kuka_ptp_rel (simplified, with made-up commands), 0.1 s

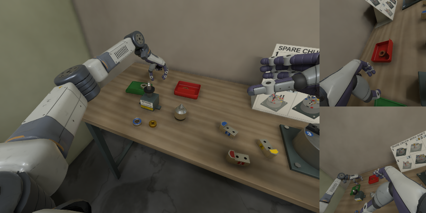R joints 75 42 -33 142 -118 84 -58, 421 -43 1183, 21 89 -42, 98 -22 1, 96, tips 15 -12 123, 21 106 124, 4 106 125, -13 107 122, -28 104 102. L joints 83 36 -69 42 100 -70 -46, 735 322 917, 1 0 -100, -69 73 0, 47, tips 15 -16 124, 23 -78 126, 6 -78 125, -10 -40 66, -21 -40 59. Torso joints 602. Camera 126 34 1320, 67 31 -68, 42 -91 0

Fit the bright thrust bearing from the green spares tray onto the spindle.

L: PTP_REL {A1 -0.63, A2 1.28, A3 0.98, A4 -1.11, A5 0.35, A6 -0.84, A7 -2.49}
L: GRIP(47.2)
